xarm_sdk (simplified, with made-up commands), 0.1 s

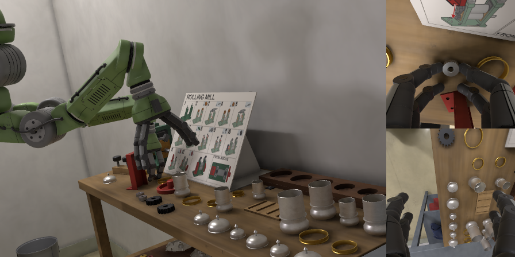R 380 -500 183, 14 -15 -98, 99 1 14, 126, tips 18 -74 147, 18 74 147, -18 74 147, -18 -74 147. L 515 -46 17, -11 -1 -99, 14 -99 0, 22, tips 19 19 146, 18 -19 147, -18 -18 147, -18 19 146. Base. Camera -134 -1593 430, 47 87 -16, 85 -50 -17
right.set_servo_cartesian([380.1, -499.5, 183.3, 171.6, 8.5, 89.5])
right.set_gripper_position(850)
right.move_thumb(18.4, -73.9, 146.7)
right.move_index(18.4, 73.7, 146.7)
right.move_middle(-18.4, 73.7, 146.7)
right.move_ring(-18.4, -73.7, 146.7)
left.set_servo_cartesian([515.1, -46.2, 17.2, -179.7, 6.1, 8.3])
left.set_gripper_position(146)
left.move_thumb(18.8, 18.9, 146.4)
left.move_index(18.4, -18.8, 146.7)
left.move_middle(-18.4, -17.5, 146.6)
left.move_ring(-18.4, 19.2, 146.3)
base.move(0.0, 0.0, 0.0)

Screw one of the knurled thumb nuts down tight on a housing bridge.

right.set_servo_cartesian([380.1, -499.6, 183.4, 171.6, 8.5, 89.5])
right.move_index(18.4, 73.6, 146.7)
right.move_middle(-18.4, 73.6, 146.7)
right.move_ring(-18.4, -73.6, 146.7)
left.set_servo_cartesian([514.9, -46.3, 16.5, -179.8, 6.1, 8.3])
left.set_gripper_position(129)
left.move_thumb(18.8, 19.9, 146.4)
left.move_index(18.4, -17.8, 146.7)
left.move_middle(-18.4, -12.5, 146.6)
left.move_ring(-18.4, 15.2, 146.3)
base.move(0.0, -0.3, 0.0)
